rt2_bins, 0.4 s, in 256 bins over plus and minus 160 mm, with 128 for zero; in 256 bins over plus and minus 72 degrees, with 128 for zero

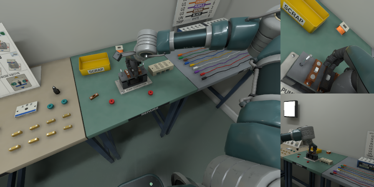R 572 -138 78, 0 0 -100, 99 13 0, 53, tips 16 13 124, 23 81 125, 6 81 125, -10 40 64, -21 39 57. Base. Camera 125 -28 483, 59 -20 -78, -32 -95 0

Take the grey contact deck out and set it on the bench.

0 128 128 139 128 128 128 155 128 129 128 128 126 128 128 126 128 128 128 124 128 128 125 128 128 128
